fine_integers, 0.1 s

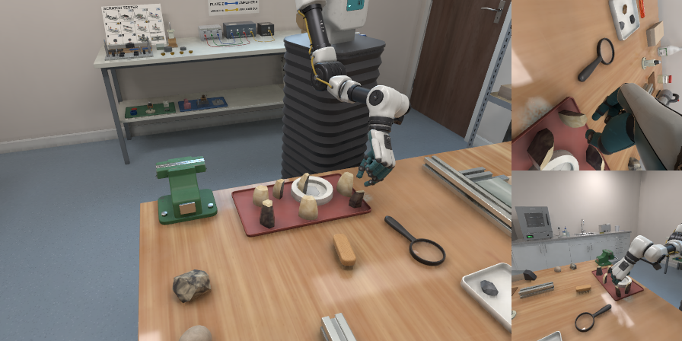R 537 -365 104, -27 -44 -85, 96 -8 -26, 8, tips 15 31 124, 15 63 126, 6 44 74, -10 40 66, -21 39 60. Base. Camera 1084 -1055 660, -72 44 -54, 52 85 -2
53700,-36520,10353,20684,20359,-7856,758,1498,3051,12397,1547,6261,12556,610,4358,7445,-963,3962,6564,-2135,3929,5955,0,0,0

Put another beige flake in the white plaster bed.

55109,-35588,10167,22149,18840,-8205,758,1504,3020,12398,1485,6196,12547,604,4371,7451,-965,4005,6495,-2076,3932,5902,3,12,1
